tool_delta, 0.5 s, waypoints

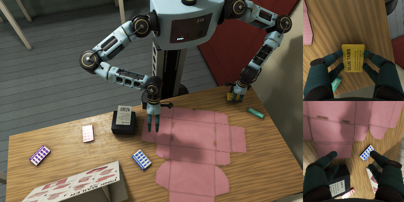R 14 999 450, -1 92 -40, -2 -40 -92, 75, tips 19 -45 131, 19 45 132, -19 46 132, -19 -46 132. L 497 1102 669, 0 100 0, 16 0 99, 44, tips 19 29 131, 19 -31 131, -19 -30 131, -19 30 131. Base. Camera 1140, 0 87 50, 100 0 0

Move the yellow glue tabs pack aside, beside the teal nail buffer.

R500500500500500500501t500500500i500501500m500500500r500500500 L401379492500500563485t500490498i500517496m500516496r500485496 B500500500
